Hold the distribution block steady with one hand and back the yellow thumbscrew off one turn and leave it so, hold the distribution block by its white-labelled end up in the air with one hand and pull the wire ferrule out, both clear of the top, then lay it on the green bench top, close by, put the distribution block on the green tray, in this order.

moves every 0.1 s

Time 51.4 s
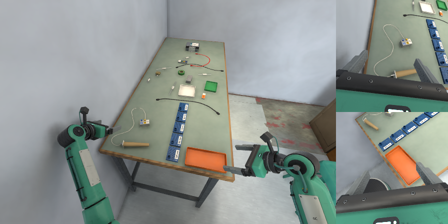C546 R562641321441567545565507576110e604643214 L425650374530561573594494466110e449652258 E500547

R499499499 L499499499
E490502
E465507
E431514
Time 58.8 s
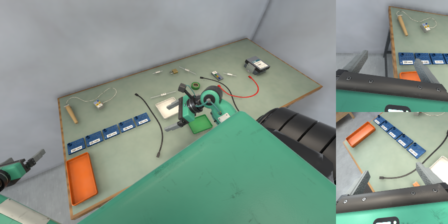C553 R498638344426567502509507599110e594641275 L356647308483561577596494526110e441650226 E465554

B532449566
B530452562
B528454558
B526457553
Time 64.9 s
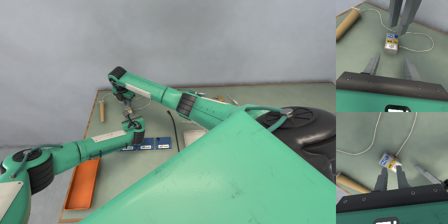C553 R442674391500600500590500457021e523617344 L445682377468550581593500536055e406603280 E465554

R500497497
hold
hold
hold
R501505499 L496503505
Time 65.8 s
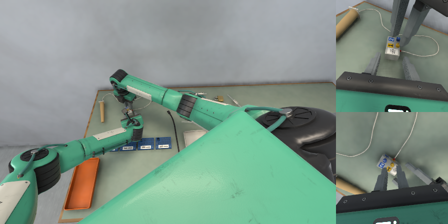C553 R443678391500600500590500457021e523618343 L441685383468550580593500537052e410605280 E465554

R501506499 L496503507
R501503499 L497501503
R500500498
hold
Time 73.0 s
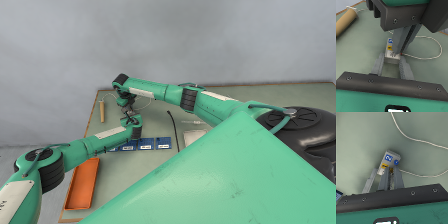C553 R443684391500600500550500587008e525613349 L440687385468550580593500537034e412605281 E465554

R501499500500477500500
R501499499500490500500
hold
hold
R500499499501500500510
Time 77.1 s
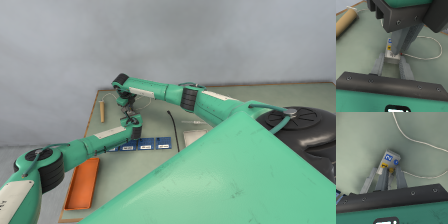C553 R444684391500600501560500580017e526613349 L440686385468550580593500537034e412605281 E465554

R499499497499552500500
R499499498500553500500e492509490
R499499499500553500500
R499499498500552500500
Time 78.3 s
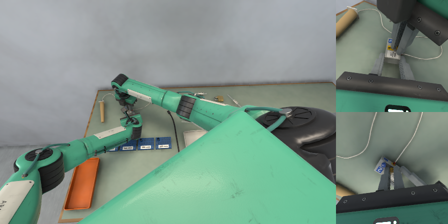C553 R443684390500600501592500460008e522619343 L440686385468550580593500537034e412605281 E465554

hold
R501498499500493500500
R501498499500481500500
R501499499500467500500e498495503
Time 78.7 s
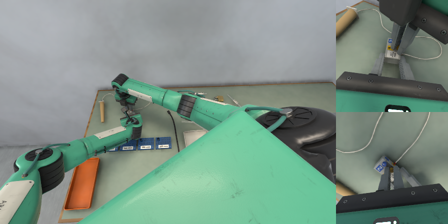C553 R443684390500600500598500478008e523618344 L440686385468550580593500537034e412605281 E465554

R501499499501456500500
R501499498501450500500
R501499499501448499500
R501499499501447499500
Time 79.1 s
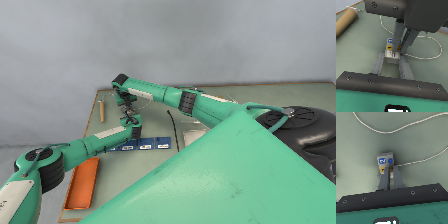C553 R443684391500600500587500549008e524615347 L440687385468550580593500537034e412605281 E465554

R501499500501449500500
R501499500500456500500
R501499500500466499500
R501499499501478500500
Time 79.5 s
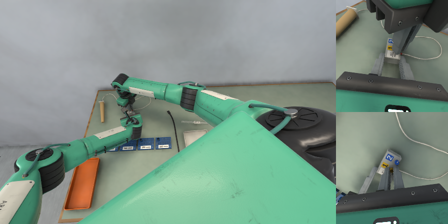C553 R444684391500600500545500589008e526611350 L440687386468550580593500537034e412605281 E465554

R501499499501491500500
hold
hold
R500499499500500500510
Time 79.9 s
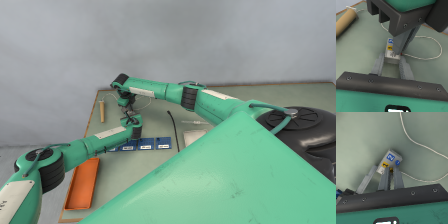C553 R444684391500600500542500591012e526611350 L440687385468550580593500537034e412605281 E465554

R500499499500500500509
R499497499
R500492499496502503500e500502499
R501486500491503507500e505502500 L500498499
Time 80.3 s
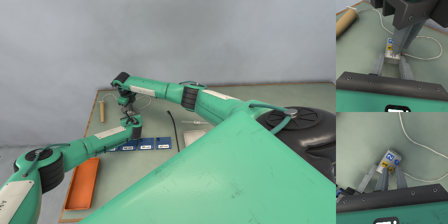C553 R444682391496600496543505590017e527611350 L440686385468550580593500537034e412605281 E465554

R503486501488504510500 L500496499
R503488502487504511500 L500494499
R503490502486504511500 L500493498
R502488502486505511500 L500492498501500499500
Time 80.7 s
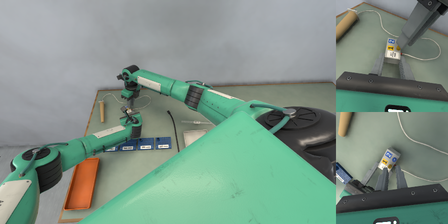C553 R445677392480595478546529584017e531612351 L440684385468550580593500537034e410604281 E465554

R502487502486507509500 L499489498502502497500e492493501
R503485502486509508500 L499487498502503494500
R502483501487510506500 L499485498503505492500
R502483501488512504500 L499485498504506490500
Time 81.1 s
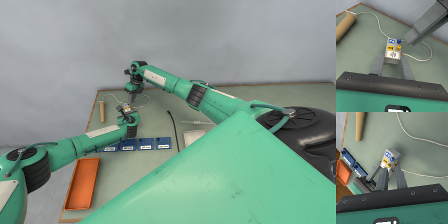C553 R446672394466587464552550569017e533612351 L440680385477550583594490532034e404601280 E465554

R501483500489514503500 L498484499504507489500
R502484500490515502500 L498484499504508487500
R502484499491515502500 L499484498504508486500
R502485499491515502500 L498484498504508486500
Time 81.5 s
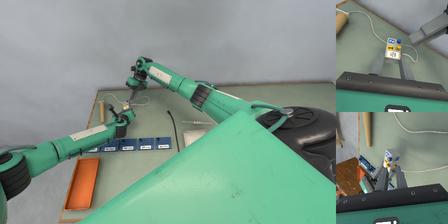C553 R447665394454580460563560548017e537613351 L439674385496548587593470521034e394599275 E465554

R502486499491516502500 L498484498504508487500
R502488499492516503500 L498486498503508487500
R503489499493516504500 L499487498502508487500
R504491497493516506500 L498488498502507488500
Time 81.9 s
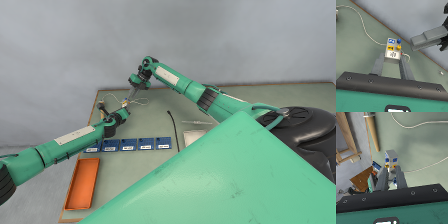C553 R448661395441573464569568525017e545617349 L439668385515545588588453509034e386599269 E465554

R503494497493515507500e515516486 L499490498502506490500
R503497497493514509500 L499491499501505492500
R503500497494512511500 L498493499501503494500
R504503497495511512500 L499495499501502496500
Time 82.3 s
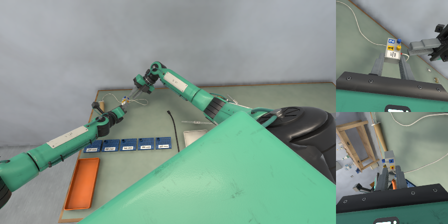C553 R449660394425560471562579505017e552624342 L438665385525541588582443504034e383601265 E465554

R502502497497507508500
R500500498499502503500
R499498499500500501500
hold
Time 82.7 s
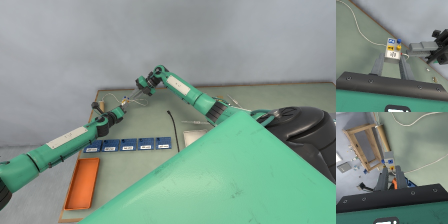C553 R450661394421556473557582501017e554627339 L438665385526541587582442503034e383602264 E465554

hold
R495502497
R491504495500500499500
R489505492
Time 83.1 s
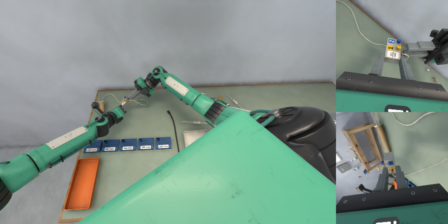C553 R447662393422556473558582501017e553627339 L438665385526541587582443503034e382602264 E465554

R491504491500501499500
R495503490
R498501491
R499500494
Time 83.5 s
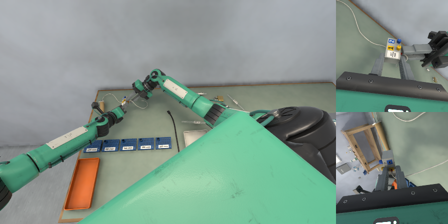C553 R445664390422556474558581500017e552628337 L438665385526541587582443503034e383602264 E465554

R499499496
hold
R500499498501500500483
hold
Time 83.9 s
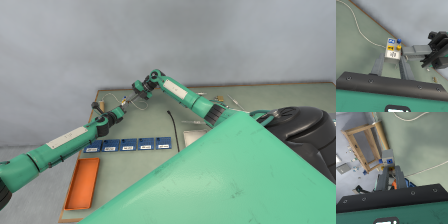C553 R445664389422557474558581501005e553629337 L438665385526541587582443503034e383602264 E465554

hold
hold
hold
hold
R501497499
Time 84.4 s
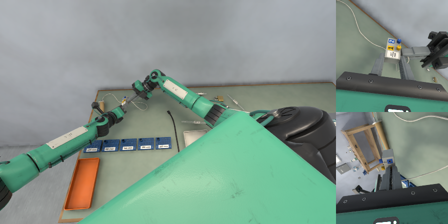C553 R445664389422556474558581501003e553629337 L438665385526541587582443503034e383602264 E465554

R503496499
R506495499
R507494499
R509493499
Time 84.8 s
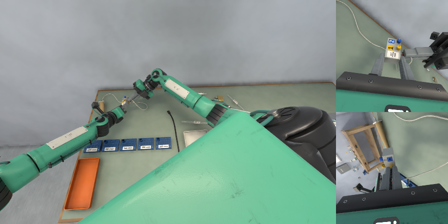C553 R447662390422557474558581501003e555628337 L438665385526541587582442503034e383602264 E465554

R510492498
R509492498
R508492499
R505495499
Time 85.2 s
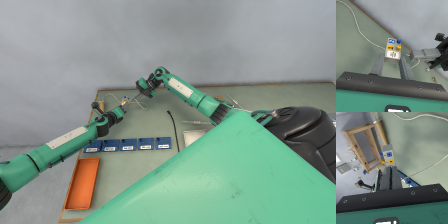C553 R451660390422557474558581501003e558628337 L438665385526541587582443503034e382602264 E465554

hold
hold
hold
R501503499507496501500
R502508500514493503500
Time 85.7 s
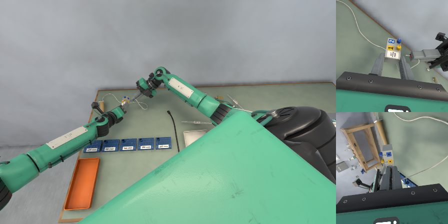C553 R451661390422557475557581509003e559628337 L438665385526541587582443503034e383602264 E465554

R503510501517491504500
R503510500517491503500
R503509500517492503500e499504496
R503510500517492503500
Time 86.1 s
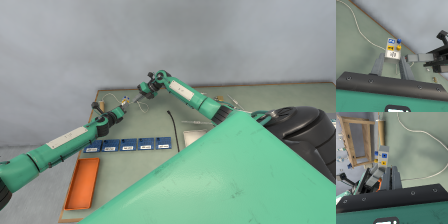C553 R453665390422559479551578536003e560629335 L438665385526541587582443503034e383602264 E465554

R503510501517491504500
R503509501517491504500
R503509501517492503500
R503510501518492503500
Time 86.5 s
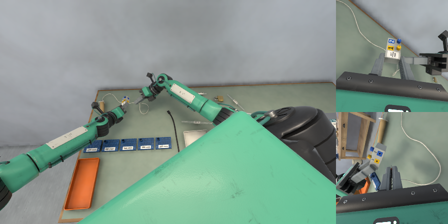C553 R454670391422560484541568561003e562630334 L438665385526541587582443503034e382602264 E465554

R503509500517492504500
R502509500517491504500
R502510501517491503500
R501510501517492503500
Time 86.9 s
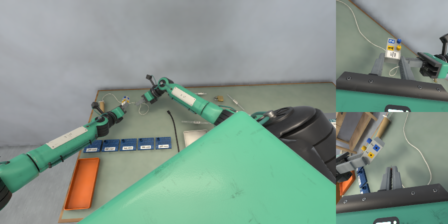C553 R455675392421560489528552581003e563631332 L438665385526541587582443503034e382602264 E465554

R501510500517492504500
R500510500517492504500
R499510500517491503500
R498510500517491503500
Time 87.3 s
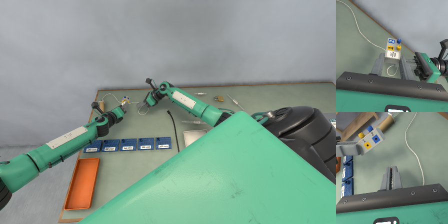C553 R455679393419558493515531594003e563633330 L438665385526541587582443503034e382602264 E465554

R495512500517492503500
R492513500517492504500
R487513499516492503500
R484513499513494502500
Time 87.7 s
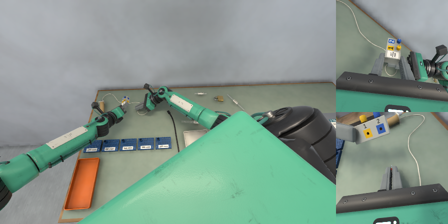C553 R451685393417555497502509600003e559635328 L438665385526541587582443503034e382602264 E465554

R485510499510496502500
R489507498507497502519
R494503498504498501500
hold
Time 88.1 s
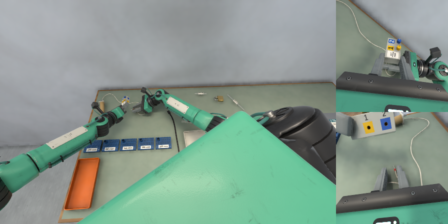C553 R447689393416554498498500600022e554636327 L438665385526541587582442503034e383602264 E465554

hold
hold
hold
R505491499500500500503 L510497491500503502500
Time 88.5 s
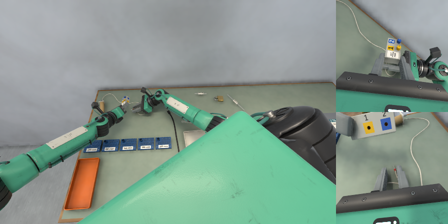C553 R447688393416554498498500600022e554636327 L439665385526541587582443503034e383602264 E465554

R510482499500500499509e510498501 L522496483500506504500
R516473499 L534495476500509505500
R520469499500500498504 L541495472500510506500
R523468500500500495500 L545496469500511506500
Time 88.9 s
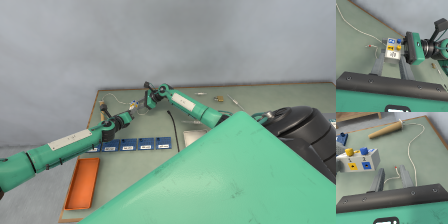C553 R454677394417556498498500600035e562634328 L453664375533544584586450492034e381598266 E465554

R525470499500500493503 L547497468500512506500
R524474499500500492500 L546497468500512506500e506487514
R520480499500499492500 L543498470500510505500e507490513
R512488499 L527498480500506503500e504506500
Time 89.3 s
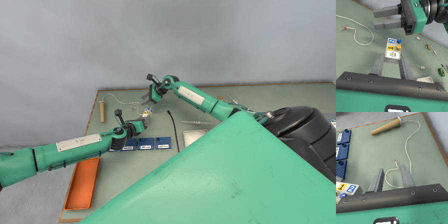C553 R463667394424565498498500600038e573628332 L472663362542547578587457478034e382593271 E465554

L510498492e501522487
R499498498500500500500 Le500529480
Le501530479
L499499499501500500500e503530479
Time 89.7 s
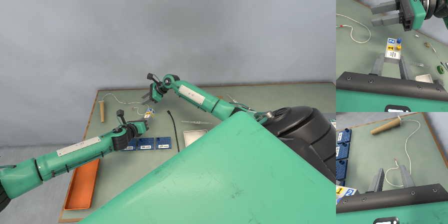C553 R464667394424565498498500600038e574627333 L473663362543547577587457478034e383603264 E465554

Le506529480
Le507527480
L499498499e509527480
Le511527480
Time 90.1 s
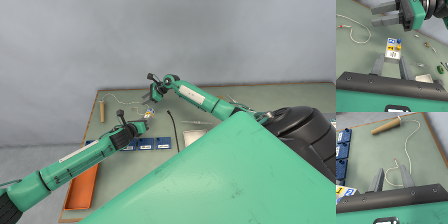C553 R464667394424565498498500600038e574628333 L472663362543547577587457478034e385614256 E465554

Le513527481
R502497499500500499500 L507499494501502500500e514523484
R507492499501500497500 L525499482501506502500e512515491
R509490499501500497500 L540498472502509504500e510508498
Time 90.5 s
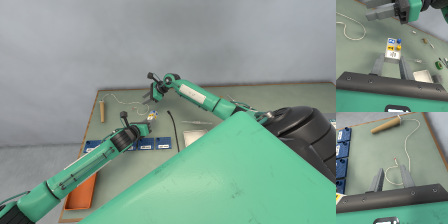C553 R465666394426567499498500600038e576627333 L479663357546548575587459472034e391624249 E465554

R506493499500500498500 L547499467502510505500
R502497499 L547501466502510505500
L545501467502511505500
L545501468502511504500
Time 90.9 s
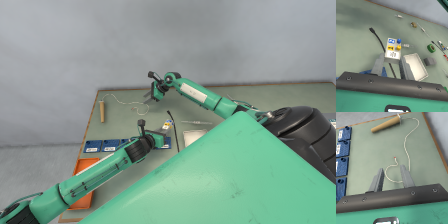C553 R466665394427568498498500600038e576626334 L498664343554549569584466458034e395627250 E465554

L546501468502511504500
L546503467502511504500e516506508
L546503466502512504500e518506508
L545504467502512504500
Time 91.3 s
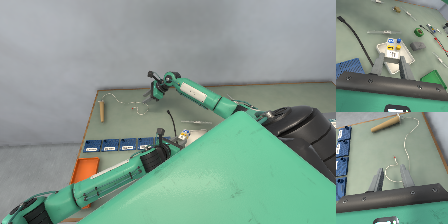C553 R466665394427568498498500600038e576626334 L518665330561551560578473444034e402629252 E465554

L545504467503512503500
L545505467504512503500
L546506467504513503500
L545508467504513504500e524500514
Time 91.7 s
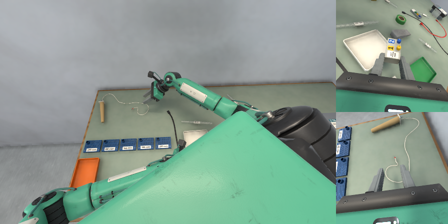C553 R466665394427568498498500600038e576626334 L537668316569551551568480429034e411631257 E465554

L544509468504514504500e525499514
L543510468505516503500e526497516
L541512469505517503500e525493519
L536514472506517502500e524490521
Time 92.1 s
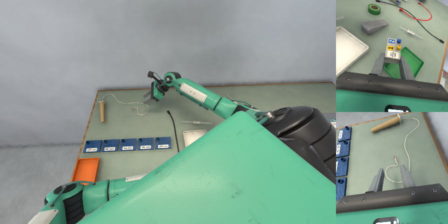C553 R466665394427568498498500600038e576626334 L555674303577551538550488414034e422630262 E465554

L530515476506517502500e522487522
L523516481507517502500
L514516486506516501500
L507513491505512500500
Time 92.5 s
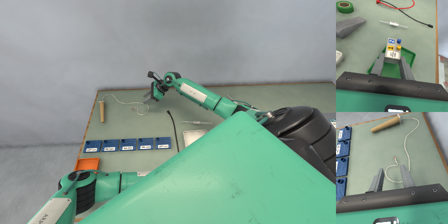C553 R466665394427568498498500600038e576626334 L564681296583550524529498404034e430625271 E465554

L502506496503506500500
Le501497503
hold
L499499499500500500500
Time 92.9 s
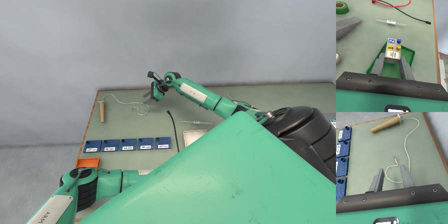C553 R466665394427568498498500600038e576626334 L564682295584550522525499403034e432623272 E465554

L499500499
L497501498
L497502497
L498503497
